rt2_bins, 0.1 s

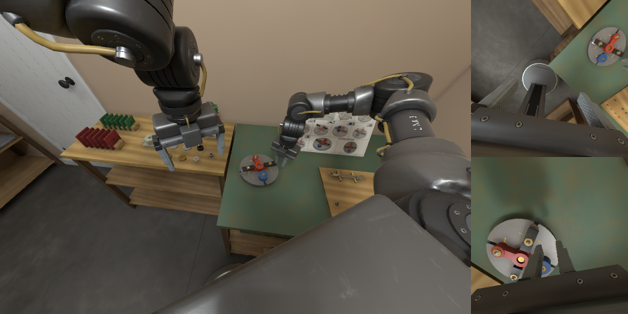R 463 -411 100, 0 0 -100, -88 -47 0, 24. L 384 -45 389, 0 0 -100, 0 -100 0, 110. Base. Camera 122 -32 673, 60 -26 -76, -40 -92 0

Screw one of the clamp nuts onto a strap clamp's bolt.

0 112 118 128 128 128 137 201 128 128 128 128 128 128 0 128 128 128
